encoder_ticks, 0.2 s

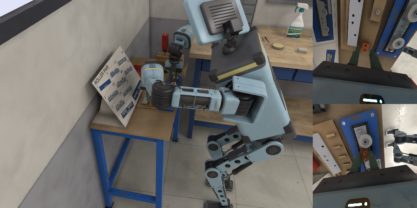R joints 144 51 -121 124 -86 71 -21, 430 -234 39, 1 1 -100, -100 1 -1, 22. L joints 127 17 -99 91 -84 82 -16, 515 34 52, 0 0 -100, -100 0 0, 29. Torso joints 338. Base. Camera 243 1217 951, 16 -78 -61, -98 -21 1
3685,2631,674,3458,1071,2858,1808,22,3498,2237,921,3086,1087,2986,1862,29,338,0,0,2048

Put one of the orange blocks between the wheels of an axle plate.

3678,2630,672,3457,1064,2854,1810,18,3498,2237,921,3086,1087,2986,1862,29,338,0,0,2048
